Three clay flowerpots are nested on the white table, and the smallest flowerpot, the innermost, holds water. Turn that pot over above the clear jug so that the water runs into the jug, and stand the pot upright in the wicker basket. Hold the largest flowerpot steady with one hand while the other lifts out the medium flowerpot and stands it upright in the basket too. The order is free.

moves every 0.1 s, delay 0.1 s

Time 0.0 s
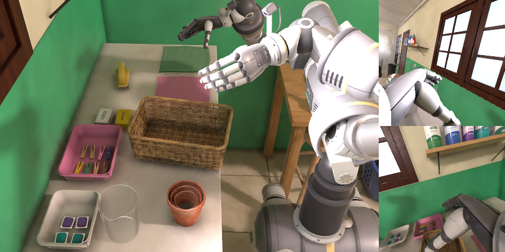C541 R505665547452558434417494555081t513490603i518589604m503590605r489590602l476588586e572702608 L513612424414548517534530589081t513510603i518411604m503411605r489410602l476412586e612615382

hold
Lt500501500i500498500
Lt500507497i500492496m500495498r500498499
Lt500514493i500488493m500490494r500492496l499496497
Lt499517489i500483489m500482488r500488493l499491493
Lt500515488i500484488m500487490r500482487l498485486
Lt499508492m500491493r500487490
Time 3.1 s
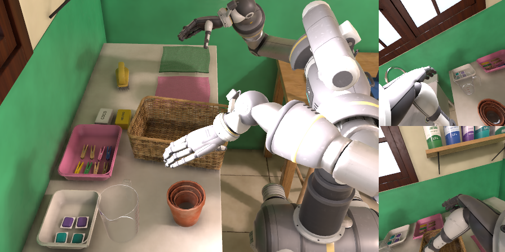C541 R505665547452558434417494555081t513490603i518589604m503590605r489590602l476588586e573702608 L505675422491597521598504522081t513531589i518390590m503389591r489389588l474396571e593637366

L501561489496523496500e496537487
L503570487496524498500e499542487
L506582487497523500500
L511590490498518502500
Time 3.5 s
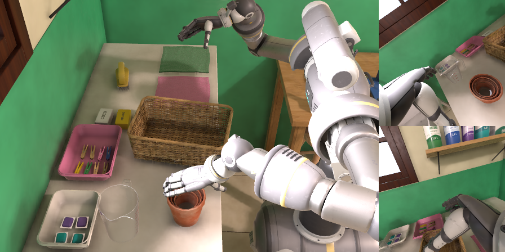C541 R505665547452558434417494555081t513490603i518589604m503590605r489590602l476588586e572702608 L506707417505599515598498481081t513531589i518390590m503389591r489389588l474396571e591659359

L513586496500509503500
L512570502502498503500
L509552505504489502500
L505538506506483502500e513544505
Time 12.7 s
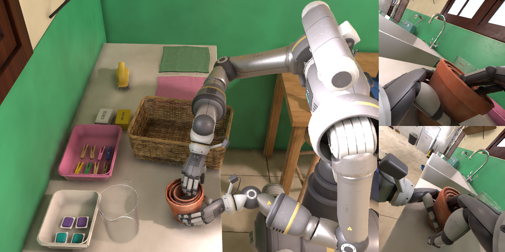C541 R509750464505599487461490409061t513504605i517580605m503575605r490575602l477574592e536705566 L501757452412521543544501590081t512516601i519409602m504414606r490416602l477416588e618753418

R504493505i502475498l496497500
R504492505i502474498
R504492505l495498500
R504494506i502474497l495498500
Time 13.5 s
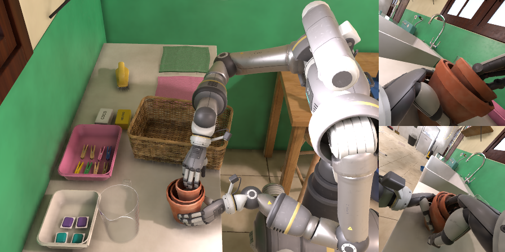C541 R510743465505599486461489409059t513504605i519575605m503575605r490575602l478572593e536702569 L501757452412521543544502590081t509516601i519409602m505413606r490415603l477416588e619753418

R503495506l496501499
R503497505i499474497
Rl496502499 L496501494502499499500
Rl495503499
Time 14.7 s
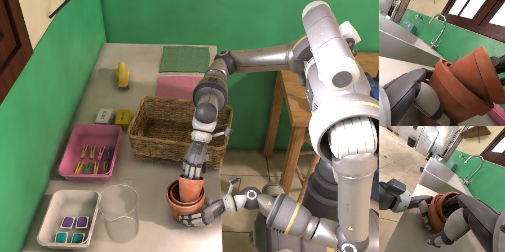C541 R511740466505599485461488409057t513504605i518573605m503575605r490575602l477575592e536700570 L501757451412520542543501590081t510516601i518408602m504413606r490415603l477416588e619753418

Ri500479498l497505497
Rl497504498
Rl498503498
Rl498502498
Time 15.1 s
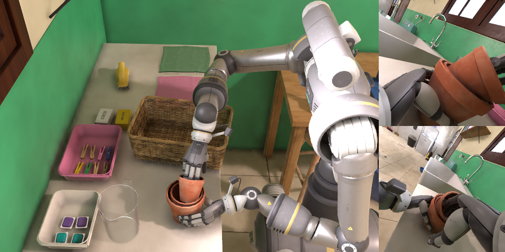C541 R511740466505599485461488409057t513504605i517573605m503575605r490575602l477577591e536700570 L501757451412520542543501590081t509516601i518408602m504413606r490415603l477416588e619753418

Ri500480498l498502498
Rl498502498
Rl498502498
Rl498502498
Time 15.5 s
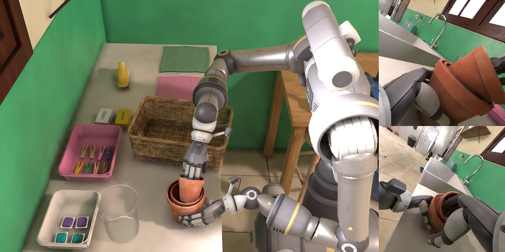C541 R511740466505599485461488409057t513504605i517573605m503575605r490575602l477577591e536700570 L501757451412520542543501590081t509516601i518408602m504413606r490415603l477416588e619753418

Ri500481498l498502498
Rl498502498
Rl498502498 Lt502466504i500519504r500504500
R501504502t500502500i500492500m500498500r500498500l498499500
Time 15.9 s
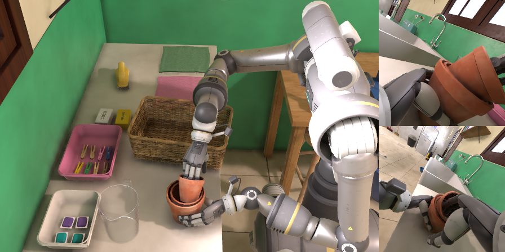C541 R511740466505599485461488409057t513504605i517573605m503575605r490575602l477577591e536700570 L501757451412520542543501590081t509516601i518408602m504413606r490415603l477416588e619753418

R501504501t500506500i500495500r500495500l499495500
R500504500t500508500r500494500l499493501
R500503500i500494500
R500503499
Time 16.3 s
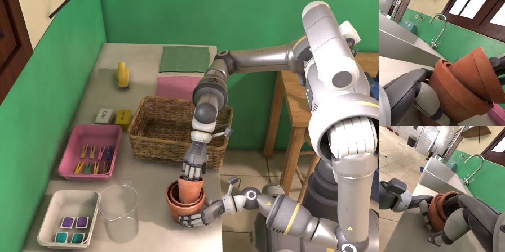C541 R510740466505599485461488409053t513509605i517576605m503573605r490571602l478574591e536700570 L500757451412520542543501590081t509515601i519408601m504413606r490415602l477416588e618753417

R500502498l499499500
R500502498t500502500m500499500l499499500 Lm500514500r500506501
R500501499t500506499i501488500m500495499r500498500
R500501499t500508499i501487500r500496500l499498500
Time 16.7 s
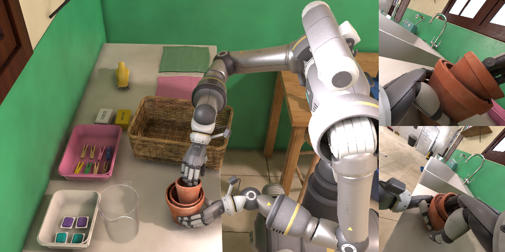C541 R510741465505599486461489409050t513512605i517576605m503573605r490569602l478572591e536700568 L500757450412520542543500590081t509514601i518408601m504412606r490414602l477416588e618752417

R500501498t501509499i501486500m500495500r500495500 Lt501468504i500520505
R500501498t501508499i501485500m500495500r500495500l499498501
R500500498t501508498i501485499m500495500r500495500l499498501
R500501498t500508498i500485498m500494499r500495500
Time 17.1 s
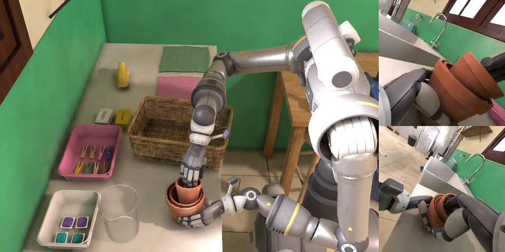C541 R509741464505599486461489409033t514523603i517570606m503566605r490564602l478570592e535700567 L500757450412520542543500590081t509514601i519407601m505412605r490414602l477416588e618752417

R501501498t500508498i500484498m500495499r500495500l499500500
R501501499t500508498i500484498m500495499r500496500
R500500499t500507498i500484498m500496500r500496500l500501500
R500500499t501507498i500484497m500495500r500496500
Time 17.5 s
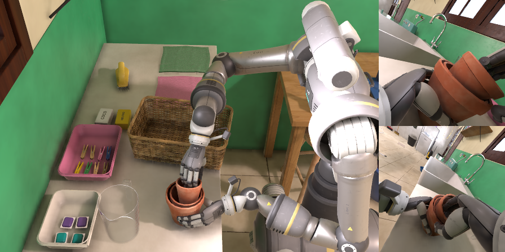C541 R509740463505599486460489409020t514531601i517565605m503560604r490559602l477570592e535700566 L500757450412520542543500590081t509514601i519407601m505412605r490414602l477416588e618752417

Rt501507498i500483497m500495500r500496500
R501500500499500500500t501506498i500483496m500495499r500496500
Rt500506498i500482496m500496499r500496500
Rt500507497i500482495m500496499r500496500
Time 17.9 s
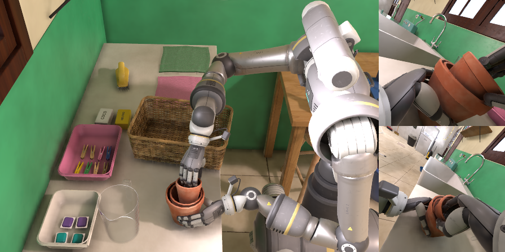C541 R508740462505599485460488409007t515538599i517560605m503554603r490555602l477570592e535700566 L500757451412520542543501590081t509514601i519407601m505412605r490414602l477416588e618753417

R502500501500499500500t500509496i501482495r500496499
Rt501510496i501481495m500496500r500495498
Rt501511495i501480494r500495498
Rt501512494i500479494m501496499
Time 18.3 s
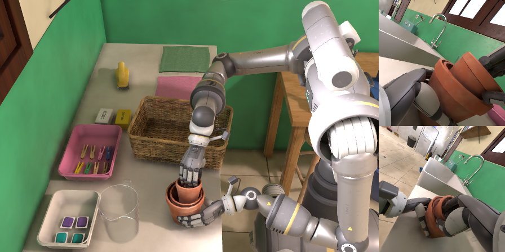C541 R508740462505599484461487409004t515539600i517559606m503552603r490553602l477570592e535701566 L500757451412520542543501590081t509514601i519407601m505412605r490414602l477416588e618753417

Rt500514493i499478493m501495498
R502500501499500500500t500515492i499477493
R502499501t500516491i500476492m500494498 Lt503469504i499521505m498515500
R501498501499500501500t500517491i501476492m500494498
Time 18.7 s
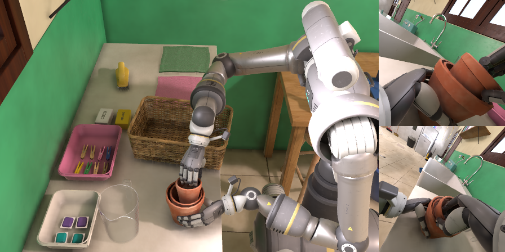C541 R508740461504599483461486409002t515540600i516558606m504551603r489552602l477570592e535701566 L500757451412520542543501590081t508514601i519407601m505412605r490414602l477416588e618753417

R501497501498499501500t500518490i501475491m500493498
R502496501497499501500t500519489
R502495500497500501500t500519488i500474490m500493497r501496499
R502495499497500501500t500520487
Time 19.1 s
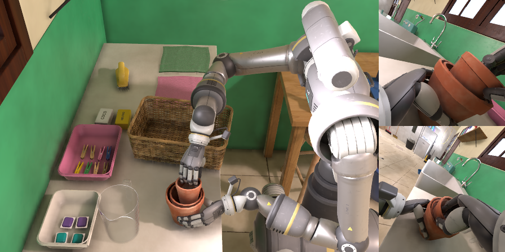C541 R508739461502598480461483410002t516540600i519557606m504550604r489552602l477570592e535701567 L500757450412520542543501590081t509514601i519407601m504412605r490414602l477416588e618753417

R502494499497499501500
R501492500t500521487i501475490m500493497 Lt501470504i500522505m500515500
R501491499498499500500
R501490499497500501500
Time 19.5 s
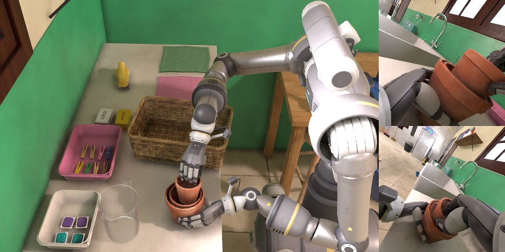C541 R508737461501597477461479410000t516540600i516555606m503549603r490550602l477570592e536702568 L500757450412520542543500590081t510514602i518407601m504412605r490414602l477416588e618752417

R501489499
R501487499499499500500t498524484i495478491 Lt500470504
R501483497500499500500
R500477498502500502500
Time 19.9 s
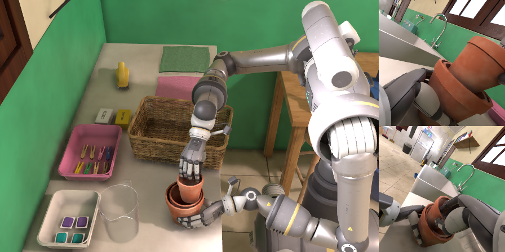C541 R508732461500597474461476411001t518538601i522553606m503549604r490552602l478570592e536700569 L500757450412520542543500590081t509514601i518407601m504412605r490414602l477416588e618752417

R499474498504501504500
R497477499505501505500t498524485r500494498
R498481500505501505500t497521488i494481492r500492497 L500500500
R499489500t498523486i494479491m501492496 Lt498471503
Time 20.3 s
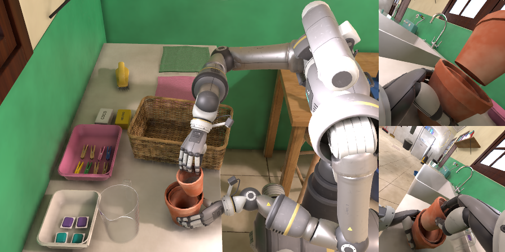C541 R507723460495598479462479410000t517539600i523552606m503550604r490554603l477570592e533694567 L500757450412520542543500590081t510514602i518407601m504412605r490414602l477416588e618752417

hold
Ri499479491
Rm500493497
hold
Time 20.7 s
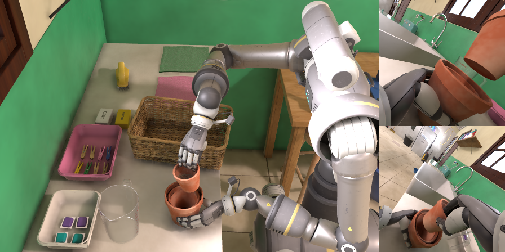C541 R507720460492598482462480410000t515540600i515553606m504548604r490551602l477570592e532692566 L500757450412520542543500590081t510514602i518407601m504412605r490414602l477416588e618752417

hold
Lt497472503i501523505
hold
hold
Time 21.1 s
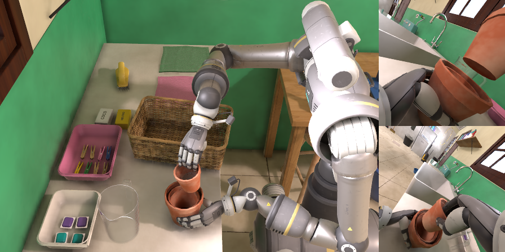C541 R507720460492598482462480410000t516539600i518553606m504549604r490552602l477570592e532692566 L500757450412520542543500590081t509514602i518407601m504412605r490414602l477416588e618752417

hold
hold
hold
hold
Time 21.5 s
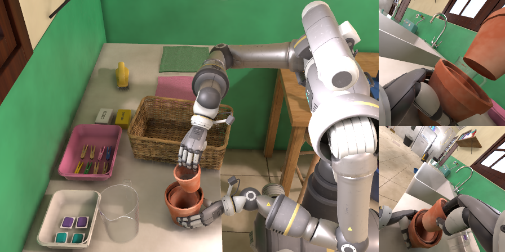C541 R507720460492598482462480410000t516539600i518553606m504549604r490552602l477570592e532692566 L500757450412520542543500590081t509514602i519407601m504412605r490414602l477416588e618752417

hold
Lt496472503r501507501
hold
hold
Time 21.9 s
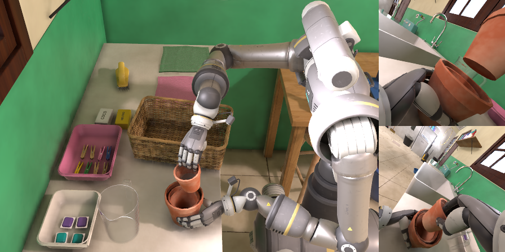C541 R507720460492598482462480410000t516539600i518553606m504549604r490552602l477570592e532692566 L500757450412520542543500590081t509514602i519407601m504412605r490414602l477416588e618752417

R497499498499502500500t499523486r501495499
R492498494499505500500
R485496487498509499500
R479494481498512499500
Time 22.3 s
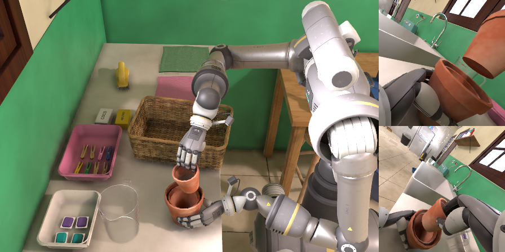C541 R504720458492598481457479412000t515540600i518553606m503549604r490553603l477570592e531692563 L500757450412520542543500590081t508514602i519407601m504412605r490414602l477416588e618752417

R475493478497514499500
R473492477497516499500
R473493477497516499500
R473493477497516499500 Lt497473503i500524505m500516500r500507501
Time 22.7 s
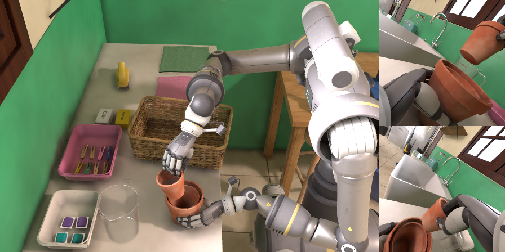C541 R494717450490597479440478423000t515540600i518553606m503549604r490553603l477570592e528692553 L500757450412520542543500590081t508514602i519407601m504412605r490414602l477416588e618752417

R473493477497516499500
R473493477497516499500
R474493477496516499500
R474493477496516499500e500488465
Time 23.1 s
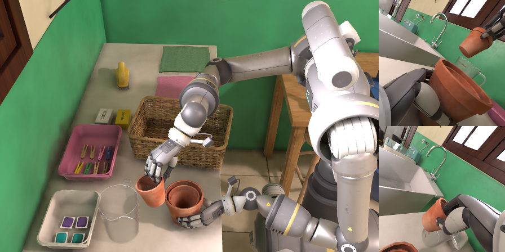C541 R480714438487597478421476444000t515540600i518553606m503549604r490553603l477570592e527690535 L500757450412520542543500590081t508514602i519407601m504412605r490414602l477416588e618752417

R474493478497515498500e500478465
R476492479496514498500e501475466
R481493485494511496500e502480476
R486494492491508494500e501487488
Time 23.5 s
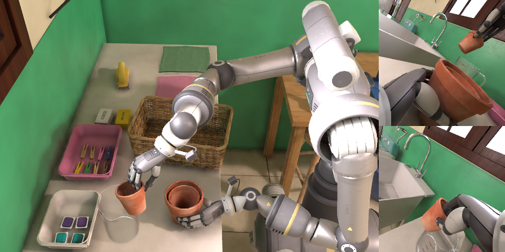C541 R470711428486596475410477464000t515540600i518553606m503549604r490553603l477570592e527681521 L500757450412520542543500590081t508514602i519407601m504412605r490414602l477416588e618752417

R491495498488504492500e499493502 Lt498474503i499524505
R496496502486501491500e497497511
R497498505485500490500e497499515
R498499504485500490500e498501514
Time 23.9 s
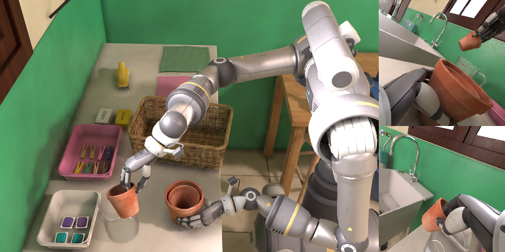C541 R467709427495592461406483472000t515540600i518553606m503549604r490553603l477570592e527679522 L500757450412520542543500590081t509514602i519407601m504412605r490414602l477416588e618752417

R497500504485500490500e498502513
R496501505485500490500e498504513
R496502506485500490500e499509512
R497502506485500490500e500511511
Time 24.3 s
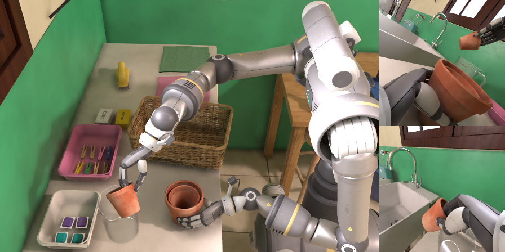C541 R466709428508580441404492475000t515540600i518553606m503549604r490553603l477570592e526680528 L500757450412520542543500590081t509514602i518407601m504412605r490414602l477416588e618752417

R497503505485500490500t498523485m501492496r500493498e500511510
R496505506485500490500
R495507506485500490500
R495508507485500490500 Lt497475503i500525505
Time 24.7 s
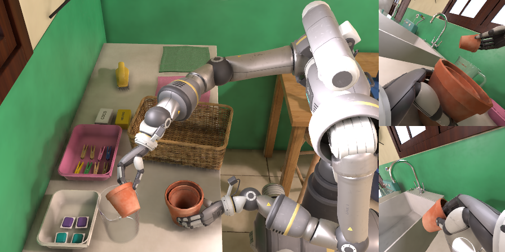C541 R464710430520562424403501476000t515540600i518553606m504549604r490552603l477570592e526686532 L500757450412520542543500590081t509514602i518407601m504412605r490414602l477416588e618752417

R496507507485500490500
R496506507485500490500
R495504507485500490500
R495502508486500489500
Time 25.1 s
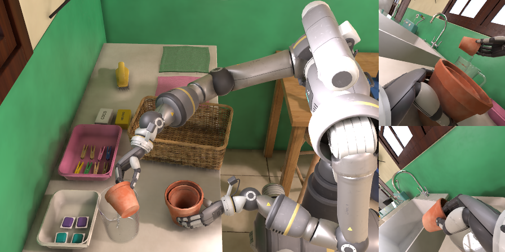C541 R463713433527540412404511475000t515540600i518553606m505549604r490552603l477570592e529697533 L500757450412520542543500590081t509514602i519407601m504412605r490414602l477416588e618752417

R494499508486500489500
R494498508485500490500e504510496
R495498508485500490500e503507497
R494496509485500490500e503507496
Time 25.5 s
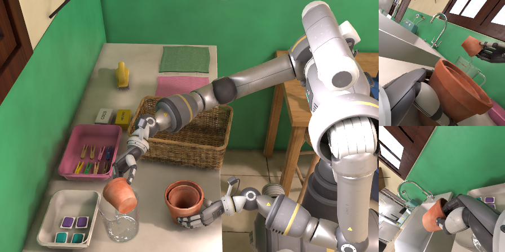C541 R460712437532511406407521471000t515540600i518553606m505549604r490552603l477570592e531704531 L500757450412520542543500590081t509514602i519408601m504412605r490414602l477416588e618752417

R494495509485500490500e503506495
R494495508485500490500e502504495
R495495508485500490500e502503493
R495496508485500490500e502503493
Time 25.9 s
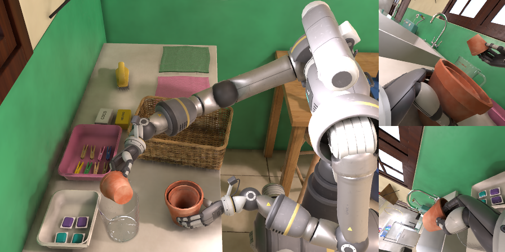C541 R457709440532488406410527466000t515540600i518553606m505549604r490552603l477570592e532706529 L500757450412520542543500590081t509514602i519408601m504412605r490414602l477416588e618752417

R495496507486500490500e502502492 Lt497476503
R495497506487500491500e501501493
R497497504491500494500e501499495
R499498503495500497500e501499497
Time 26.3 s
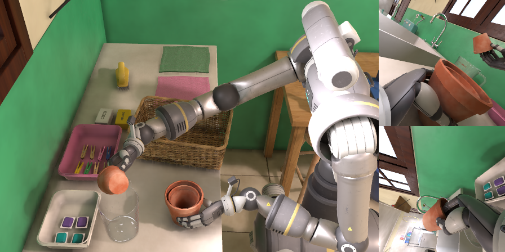C541 R455707444528463411415532459000t515540600i518553606m505549604r490552603l477570592e533707526 L500757450412520542543500590081t509514602i519408601m504412605r490414602l477416588e618753417

hold
R500500500499500499500
hold
R500499500
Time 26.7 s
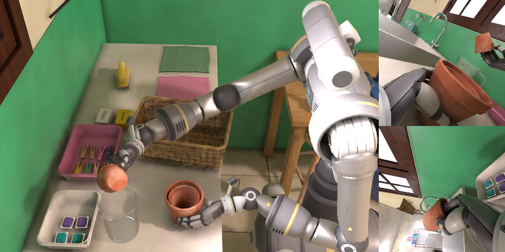C541 R455706444527458413416533458000t515540600i518553606m505549604r490552603l477570592e533706525 L500757450412520542543500590081t509514602i519408601m504412605r490414602l477416588e618752417

hold
hold
hold
hold
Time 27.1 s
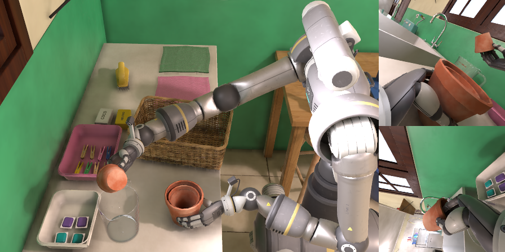C541 R455706444527458413416533458000t515540600i518553606m505549604r490552603l477570592e533706525 L500757450412520542543500590081t509514602i519408601m504412605r490414602l477416588e618752417

Lt498477503i500526505
Re502505496
hold
R502501498502500501500e503506498
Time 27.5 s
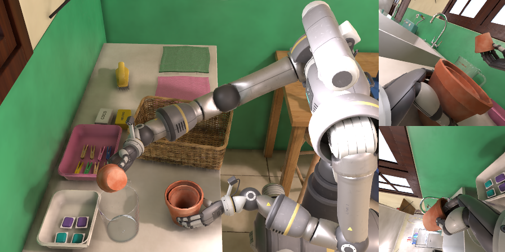C541 R454706444527458413416533458000t515540600i518553606m505549604r490552603l477570592e533707525 L500757450412520542543500590081t509514602i519408601m504412605r490414602l477416588e618752417

R503500497505501503500e502506502
R505500495510502506500
R508501492516502510500
R510501490520502513500
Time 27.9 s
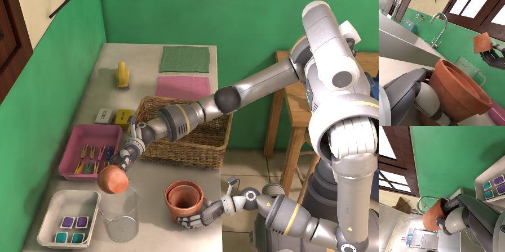C541 R456707442528471409413532463000t515540600i518553606m505549604r490552603l477570592e534709529 L500757450412520542543500590081t509514602i519408601m504412605r490414602l477416588e618752417

R511501488522502515500
R510500491522501516500
R510500497522500516500
R510500512522499516500
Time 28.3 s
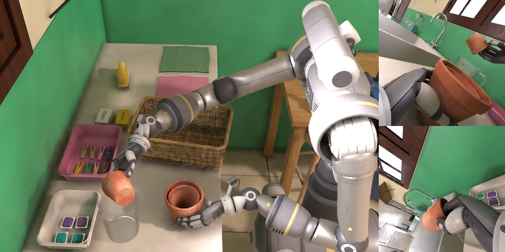C541 R460708438528504404406523473000t515540600i518553606m505549604r490552603l477570592e531704536 L500757450412520542543500590081t509514602i519408601m504412605r490414602l477416588e618752417

R510500530521498517500
R510500544521498517500
R510500551521497518500
R511500553521497518500
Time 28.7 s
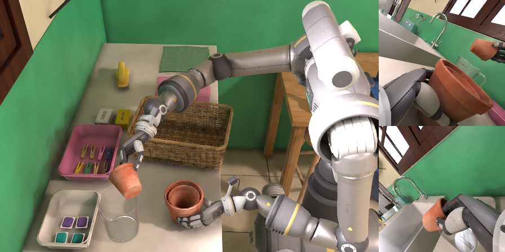C541 R465710450524542412403507477000t515540600i518553606m505549604r490552603l477570592e528689553 L500757450412520542543500590081t509514602i519408601m504412605r490414602l477416588e618752417

R512501553521497517500
R511500553521497517500 Lt499477503
R511501553521497518500e517475539
R512501552520497518500e520479537
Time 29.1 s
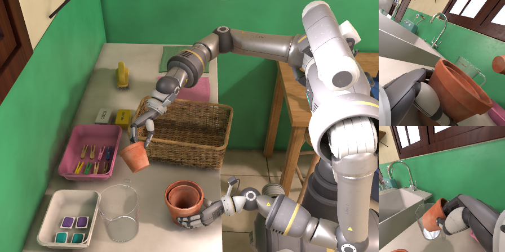C541 R469712474511572432405489472000t515540600i518553606m505549604r490552603l477570592e533676574 L500757450412520542543500590081t509514602i519408601m504412605r490414602l477416588e618752417

R512502552520497517500
R512502552521497517500
R512503552521497517500
R512503552521497517500
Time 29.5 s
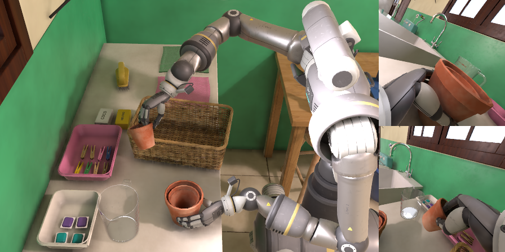C541 R474713498491590458411474462000t515540600i518553606m505549604r490552603l477570592e543669590 L500757450412520542543500590081t509514602i519408601m504412605r490414602l477416588e618752417

R512504552520497517500
R510512547517498515500
R509523540513498511500
R506534529508499506500e516515513
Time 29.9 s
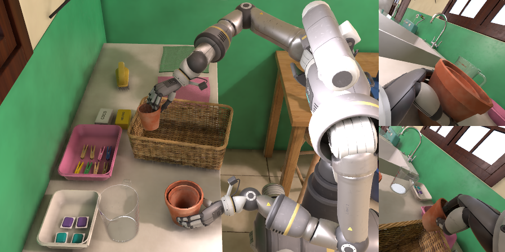C541 R478716522469594485421465450000t515540600i518553606m505549604r490552603l477570592e556670603 L500757450412520542543500590081t509514602i519408601m504412605r490414602l477416588e618752417

R503544517t499523484m499492496r501492497
R501548507
R501548502
R501543500e502537496
